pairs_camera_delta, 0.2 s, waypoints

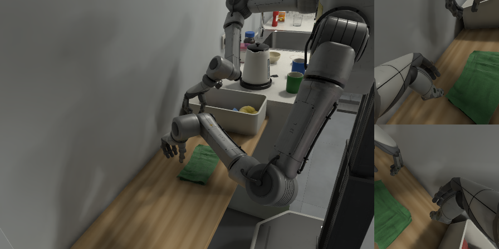R 36 -51 1278, 5 86 52, -99 0 11, 25, tips 15 30 134, 25 71 135, 7 71 135, -11 71 131. L -38 125 1143, 10 82 57, 60 40 -69, 35, tips 14 -25 134, 25 -76 135, 7 -76 135, -12 -77 131. Camera 818, -6 -84 -54

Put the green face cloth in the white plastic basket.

R: position x=+6 y=-28 z=-1 rotation rx=+1.1 ry=+0.4 rz=+0.1 grip=+1 thumb thumb_x=+0 thumb_y=+0 thumb_z=+0 index index_x=+0 index_y=+0 index_z=+0 ring ring_x=+0 ring_y=+0 ring_z=+0 | L: position x=+7 y=-5 z=+1 rotation rx=+0.0 ry=+4.0 rz=+3.0 grip=+5 thumb thumb_x=+0 thumb_y=+2 thumb_z=+0 index index_x=+0 index_y=-2 index_z=+0 middle middle_x=+0 middle_y=-2 middle_z=+0 ring ring_x=+0 ring_y=-2 ring_z=+0
